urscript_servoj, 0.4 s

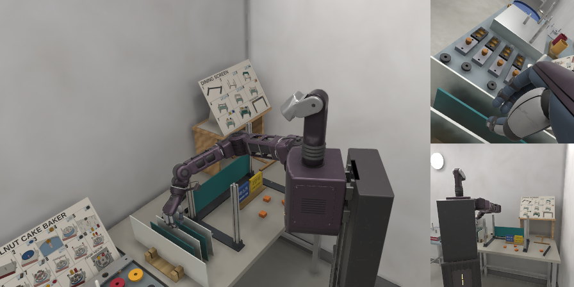R joints 72 42 -86 83 102 -51 -25, 526 -97 201, -17 7 -98, 50 87 -3, 12, tips 13 27 104, 18 52 105, 4 52 105, -10 52 102, -23 54 92. Torso joints 792. Base. Camera 121 911 1157, 20 -85 -50, -98 -19 -7
servoj([1.2514, 0.7309, -1.4991, 1.4493, 1.7764, -0.8860, -0.4440])
rq_move(217)
set_thumb([0.013, 0.027, 0.104])
set_index([0.018, 0.052, 0.105])
set_middle([0.004, 0.052, 0.105])
set_ring([-0.010, 0.052, 0.102])
set_little([-0.023, 0.054, 0.092])
set_torso([0.792])
set_base([0.000, 0.000, 0.0000])

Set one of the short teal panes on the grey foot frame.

servoj([1.2377, 0.6155, -1.4862, 1.1736, 1.8744, -0.9212, -0.6424])
rq_move(216)
set_base([0.000, 0.000, 0.0002])
